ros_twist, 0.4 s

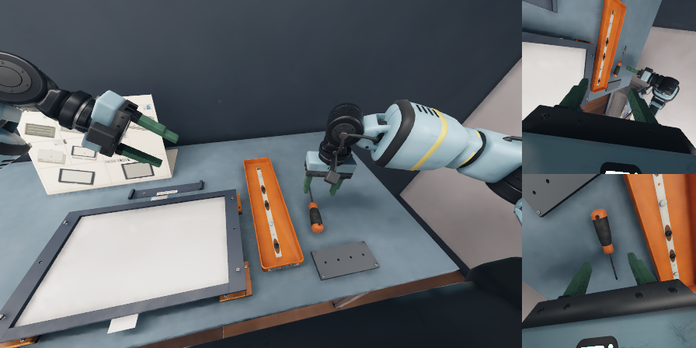R 475 -240 105, 1 1 -100, 26 97 1, 66. L 524 142 262, 0 -73 -68, 0 -68 73, 72. Base. Head -10 45. Camera 181 -14 494, 70 -13 -70, -18 -98 0

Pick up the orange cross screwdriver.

right_twist: {linear: {x: -0.003, y: -0.004, z: -0.121}, angular: {x: 0.00, y: 0.00, z: 0.03}}
right_gripper: {position: 0.044}
left_twist: {linear: {x: 0.000, y: 0.000, z: 0.000}, angular: {x: 0.00, y: 0.00, z: 0.00}}
left_gripper: {position: 0.072}
cmd_vel: {linear: {x: 0.000, y: 0.000}, angular: {z: 0.000}}
head: {pan: 0.00, tilt: 0.00}
